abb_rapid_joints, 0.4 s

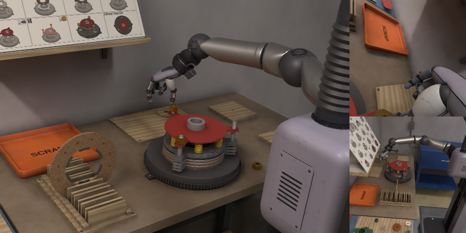R joints 99 27 70 48 -58 -50 -26, 679 -131 143, 0 0 -100, 79 62 0, 29, tips 7 11 104, 13 68 106, 5 37 63, -8 34 55. Torso joints 780. Base. Camera -341 631 676, 71 -57 -41, -60 -80 8
MoveAbsJ [98.9,27.4,70.4,47.5,-58.0,-50.0,-26.4], vmax, fine, tool0;
g_MoveTo 29.0;
Set_thumb [7.0,11.0,104.1];
Set_index [13.1,68.3,105.6];
Set_middle [5.4,36.9,62.6];
Set_ring [-8.3,33.9,55.0];
Set_torso [780.3];
Set_base [0.0,0.0,0.0];

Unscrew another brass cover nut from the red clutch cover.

MoveAbsJ [103.5,33.9,66.1,62.6,-61.5,-45.3,-18.2], vmax, fine, tool0;
g_MoveTo 28.7;
Set_thumb [12.8,10.9,105.0];
Set_index [13.1,68.1,105.6];
Set_middle [5.4,37.1,61.9];
Set_ring [-8.3,33.9,55.1];
Set_base [-0.2,0.2,0.0];
